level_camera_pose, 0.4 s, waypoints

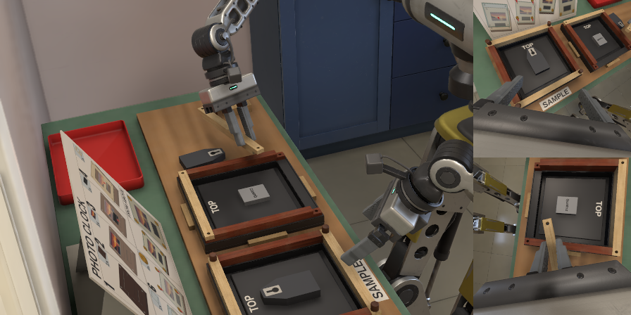R -48 852 1364, 26 89 -38, -82 0 -57, 16. L 137 812 986, -59 77 26, 41 0 91, 110. Base. Camera 955, -4 55 83, 100 8 0
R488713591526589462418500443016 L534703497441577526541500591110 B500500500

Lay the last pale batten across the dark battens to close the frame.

R513714561515588456406499467000
